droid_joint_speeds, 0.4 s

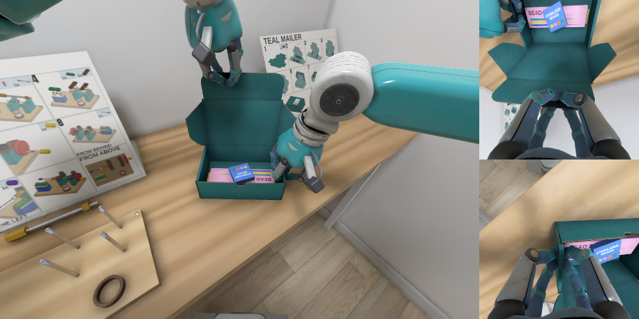R joints 43 30 -62 98 46 -79 24, 426 -94 875, 17 16 -97, 69 68 23, 8, tips 0 -10 122, 11 0 123, 0 11 123, -11 0 123. L joints 60 20 -48 95 44 -96 21, 509 31 1053, 37 -14 -92, -62 70 -35, 2, tips 0 6 123, 7 0 123, 0 -10 123, -9 0 123. Torso joints 569. Base. Head 1 43. Camera 159 1 1168, 73 1 -69, 1 -100 0

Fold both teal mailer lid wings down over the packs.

[0.00, 0.00, 0.00, -0.01, 0.00, 0.00, -0.01, 1.00, 0.000, -0.002, 0.002, 0.002, 0.000, 0.002, -0.003, 0.002, 0.002, -0.003, 0.000, 0.002, -0.39, 0.17, -0.74, 0.74, -1.69, 0.30, 0.58, 1.00, 0.000, 0.000, 0.000, 0.000, 0.000, 0.000, 0.000, 0.000, 0.000, 0.000, 0.000, 0.000, 0.000, 0.000, 0.000, 0.000, 0.00, 0.00]
